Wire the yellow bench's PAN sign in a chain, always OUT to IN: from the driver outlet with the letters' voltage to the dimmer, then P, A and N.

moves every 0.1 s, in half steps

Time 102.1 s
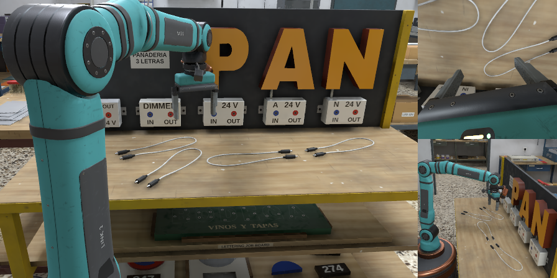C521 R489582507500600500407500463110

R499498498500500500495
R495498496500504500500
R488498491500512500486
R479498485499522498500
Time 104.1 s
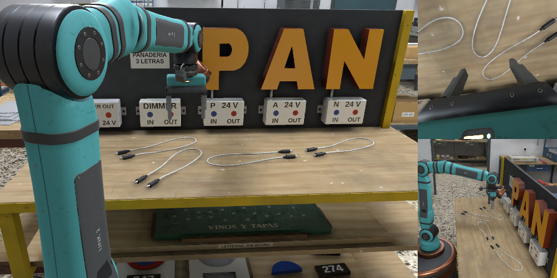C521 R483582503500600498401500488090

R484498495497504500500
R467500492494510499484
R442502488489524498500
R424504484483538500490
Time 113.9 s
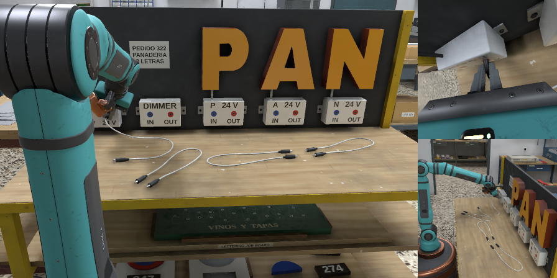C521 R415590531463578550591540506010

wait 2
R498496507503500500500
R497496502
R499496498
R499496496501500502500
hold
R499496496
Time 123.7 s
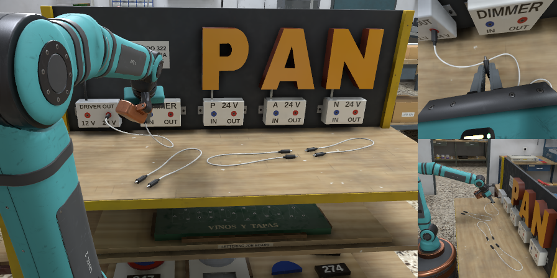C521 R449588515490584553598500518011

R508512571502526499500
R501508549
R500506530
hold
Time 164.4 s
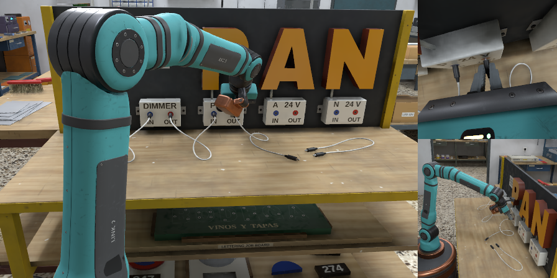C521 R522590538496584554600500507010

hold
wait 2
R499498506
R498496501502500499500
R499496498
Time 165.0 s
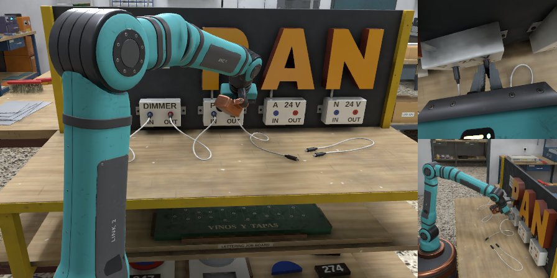C521 R522590539496584554600500507010

R499496496
R498496494
hold
hold
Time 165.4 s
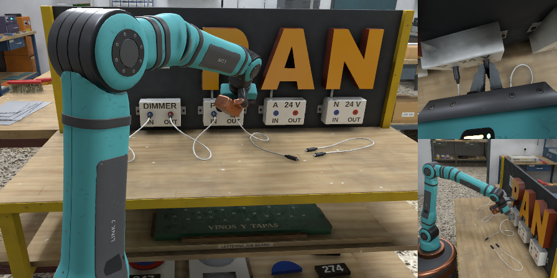C521 R522590539497584555600500507010

R498496497500500500521
hold
hold
R499498496
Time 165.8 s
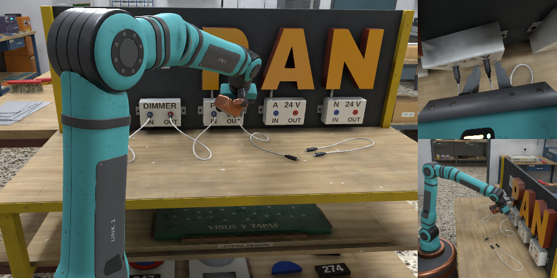C521 R522590538497584555600500506031

hold
hold
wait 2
R500484487500492500500
R501472474500482500500
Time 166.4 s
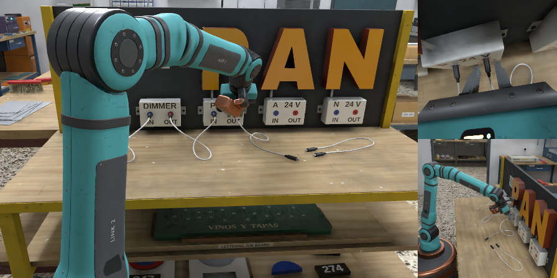C521 R522589538496584555600500508031

R506460451500464500500
R512458432500448500500
R523464416500432500500
R528474410500422500500
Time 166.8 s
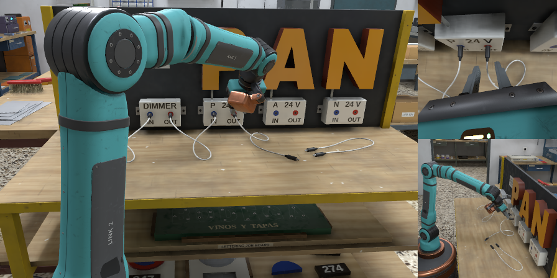C521 R524584527481584551594500535031

R532486409500414500500
R533496411498412501500
R533500416498410501500
R532504419498410501500
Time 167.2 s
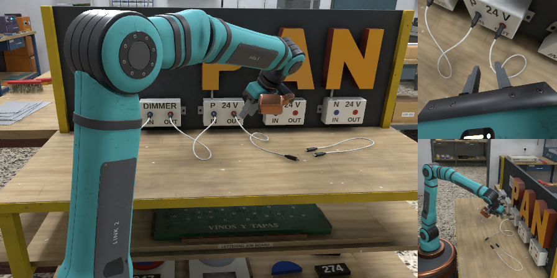C521 R529583514460584537568500574031

R531504427500408500500
R530506433500408500500
R529504439500408500500
R528506444498408501500
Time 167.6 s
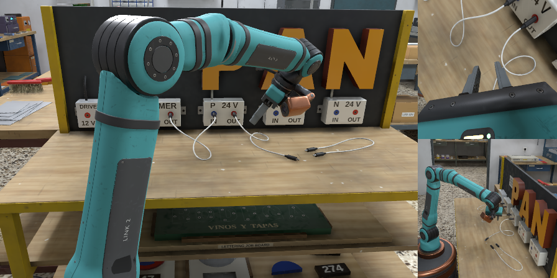C521 R534584505449584517531499595031

R529504449497408500500
R530504453497408500500
R531504457499408498500
R530504460500410500500
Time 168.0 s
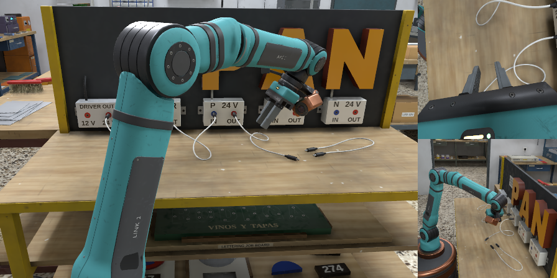C521 R538585498447584490482500598031

R528502464500410500500
R531502467498410501500
R530502470500408500500
R533502473500408500500
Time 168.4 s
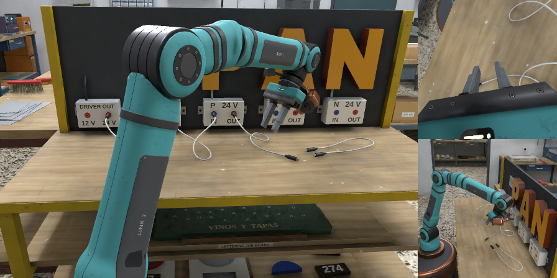C521 R544586492460584464433500574031

R532504476500408500500
R535502479499408498500
R536504481499408498500
R535504484500408500500
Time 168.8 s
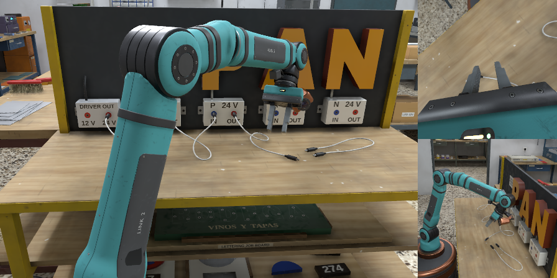C521 R549587489482584450406500533031

R534506485500410500500
R533506488500410500500
R533508491502410499500
R531510492502408499500
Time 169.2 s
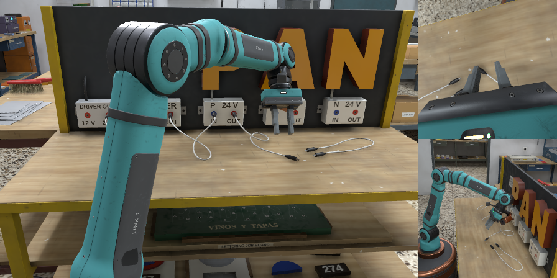C521 R554588488504585447400500491031

R531516495502408499500
R528520497500408500500
R524526499500412500500
R521530502500420500500
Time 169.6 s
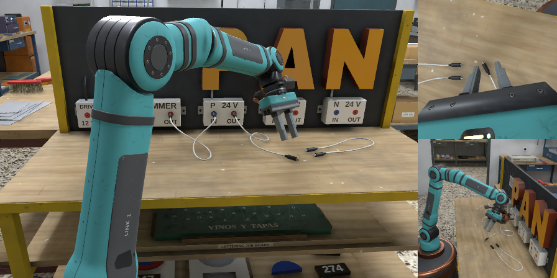C521 R559592488531585457420500440031

R514530502502434499500
R510528503502450499500
R504518502502468499500
hold
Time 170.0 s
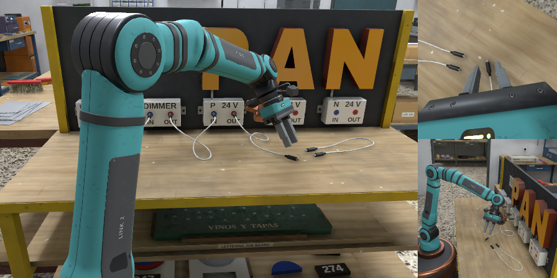C521 R561597488542585467438500421031

hold
hold
hold
R499506496500502500500
R500516497500504500500
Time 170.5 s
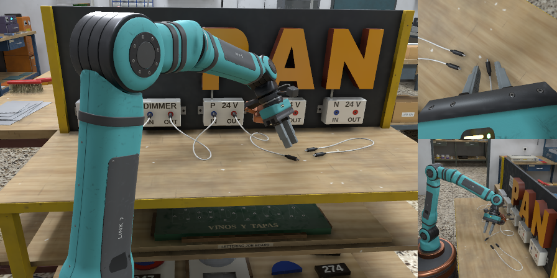C521 R561598488542585468439500420031

R502532496500506500500
R503544498500508500500
R500544497
R500538497
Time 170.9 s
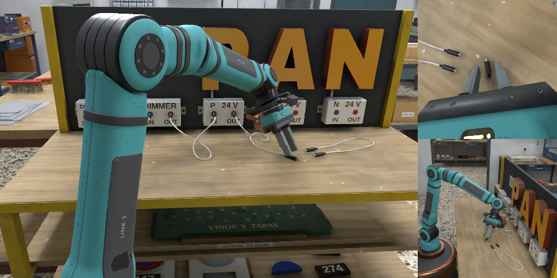C521 R561604488541585466437500423031

R499526498
R499516498
hold
hold
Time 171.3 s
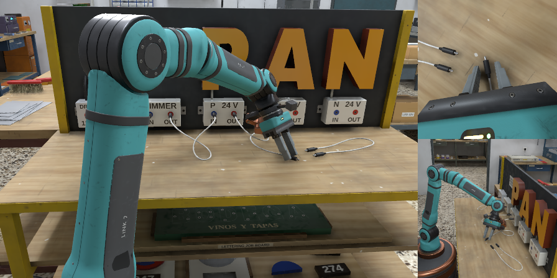C521 R561607488541585466436500423031

hold
R498498497501500502468
hold
hold
R500496497
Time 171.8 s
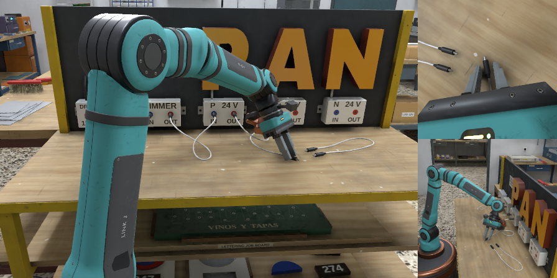C521 R561607488540585466436500423026

hold
hold
hold
hold
R498480497500508500500
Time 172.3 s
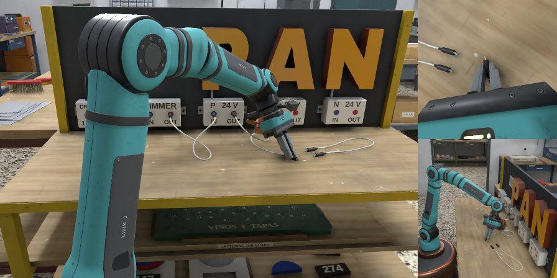C521 R562607488540585466436500423010

R496460498500518500500
R496440498499536498500
R494430499499554498500
R493432500499572498500
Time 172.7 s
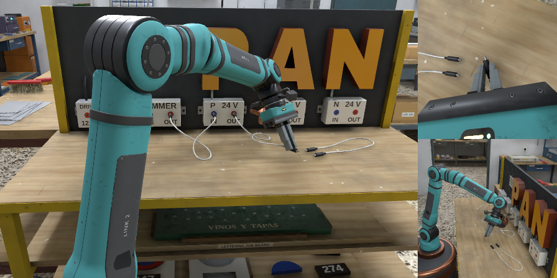C521 R561599488533585459422500437010

R490440503500584500500
R489454506500590500500
R488462507498592501500
R489472508498592501500
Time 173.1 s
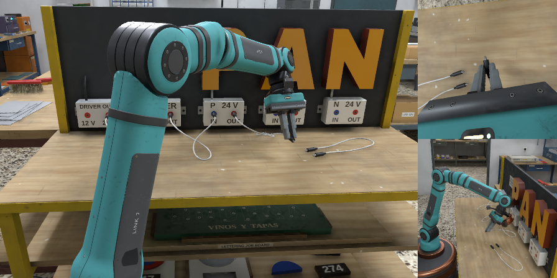C521 R559592490511585448402500480010

R488478511498592501500
R488482511497592500500
R488486514498592501500
R487488517498592501500
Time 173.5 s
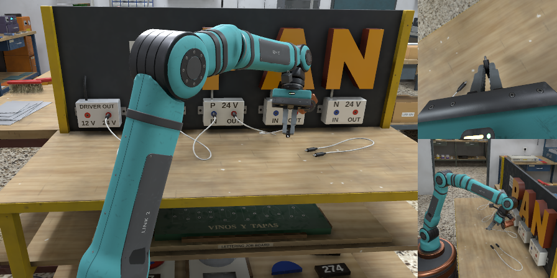C521 R558590492485585449404500529010

R489492518500592500500
R490492520500594500500
R490494520498594501500
R493494520498594501500
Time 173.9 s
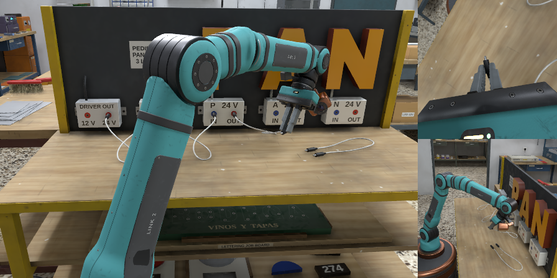C521 R556589495462584463431500572010

R494494522498592501500
R495494524500592500500
R495494524500592500500
R496496525500594500500
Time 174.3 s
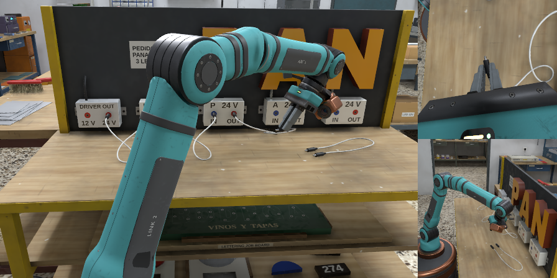C521 R555589499448584485473501596010

R497496527501594502500
R500494527503594500500
R503494528503592500500
R505492526500592500500
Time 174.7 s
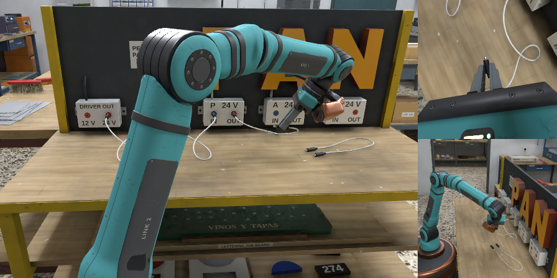C521 R556588504447584512523500597010

R506494528500592500500
R507494530500594500500
R509494528502594499500
R510492530502594499500
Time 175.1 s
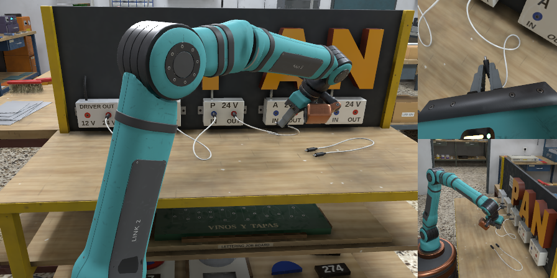C521 R557588509460584536567501574010

R512494533502592499500
R514494539500592500500
R516494548502590499500
R512498570503582500500
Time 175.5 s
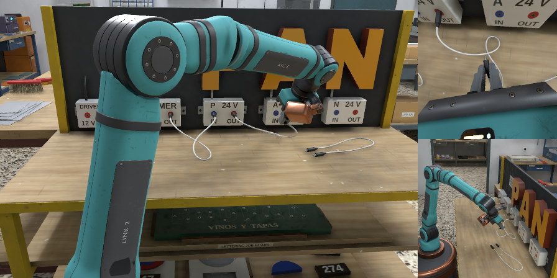C521 R559588516482584551594501533010

R508504588502568499500
R505510591503548500500
R501512579
R499508556
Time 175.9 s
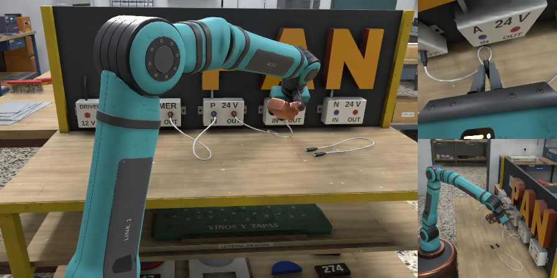C521 R560589529495584554600500508010

R496504535500504500500
R497502520
hold
hold
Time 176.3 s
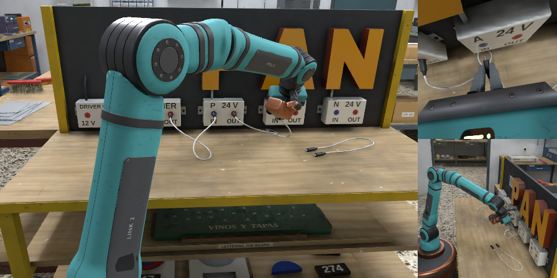C521 R560590533496584554600501507010

R499496498502500499500
hold
hold
R499498506
R500498513
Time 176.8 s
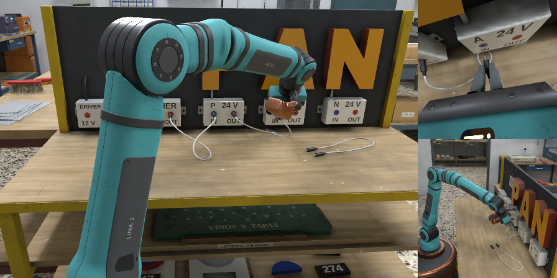C521 R560590533496584555600500507010

R498498521
R498496524
R497496522
R497496520
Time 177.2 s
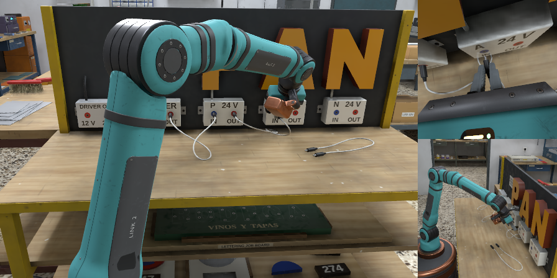C521 R560590537496584554600500507010

R497496517
R498496514
R498496514
R498496514
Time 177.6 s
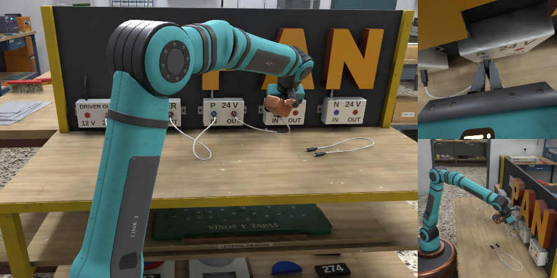C521 R560590539496584554600500507010

R499496516503500500500
R497498517506500501500
hold
hold
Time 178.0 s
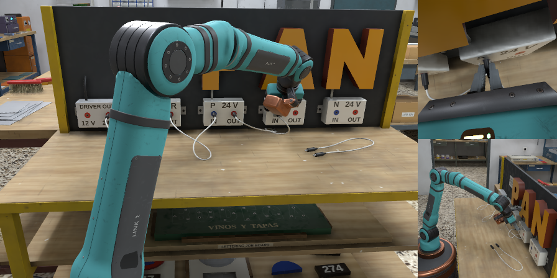C521 R559590541496584555600501507010

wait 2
R500496503502500499500
R500496500
R499496496
R500496493500500500500
hold
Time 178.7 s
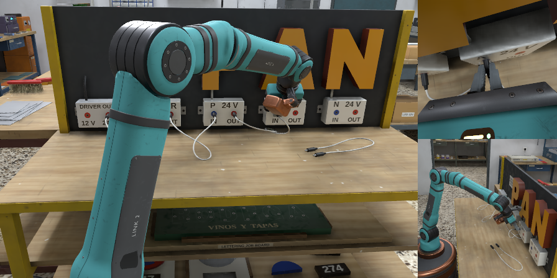C521 R559590541496584555600500507010

R498496494500500500500
hold
hold
R499496496
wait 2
R499496496
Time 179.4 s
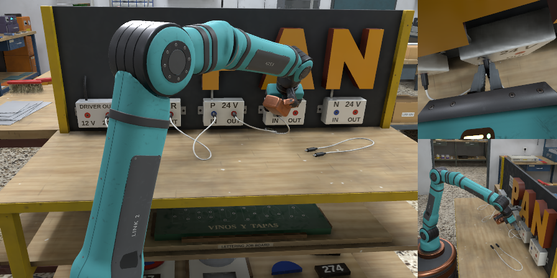C521 R559590541496583555600500507010

R499496496500500500522
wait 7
R499496498
hold
hold
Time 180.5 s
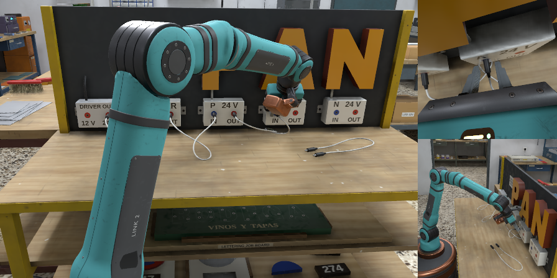C521 R559590541496584555600500507032

R500484487500494500500
R501472474500488500500
R508458457500472500500
R514454445499454498500
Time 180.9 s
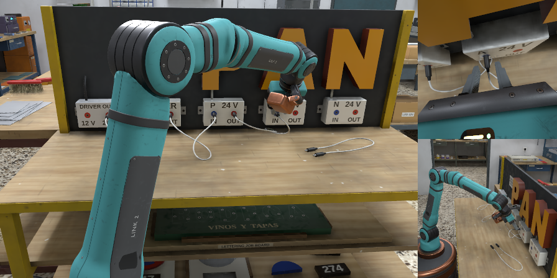C521 R560586537492584554599500515032

R523464441499436498500
R529480441499424498500
R532492446500418500500
R535502449498416501500
